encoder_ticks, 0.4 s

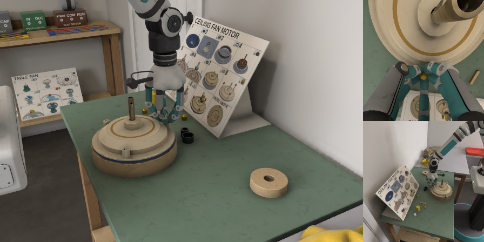R joints -17 27 113 0 40 -30, 523 140 89, 0 0 -100, 69 72 0, 13, tips 0 -14 146, 13 -6 147, 9 11 147, -7 12 147, -13 -4 147. Torso joints 661. Base. Camera 197 -640 511, 38 80 -46, 90 -43 -1
1858,2351,3337,2051,2504,1712,13,0,-14,146,13,-6,147,9,11,147,-7,12,147,-13,-4,147,661,0,0,2048

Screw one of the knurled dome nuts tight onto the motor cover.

1858,2352,3337,2050,2505,2277,0,0,-7,143,4,0,140,-1,1,139,-1,2,141,1,0,140,661,0,0,2048
